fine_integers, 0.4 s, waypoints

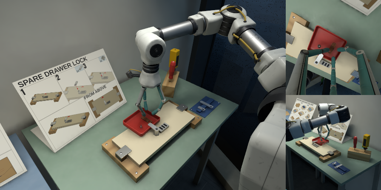R 490 -55 95, 0 0 -100, 3 -100 0, 32, tips 0 -22 199, 19 11 200, -19 11 200. Base. Camera 84 406 625, 56 -59 -58, -71 -71 3
48999,-5460,9546,-31398,-524,-4,3154,0,-2204,19923,1949,1104,19963,-1909,1107,19969,0,0,0

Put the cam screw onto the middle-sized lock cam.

48894,-5419,6497,-31397,-542,11,3146,0,-2178,19920,1957,1100,19961,-1894,1107,19964,11,-11,-1
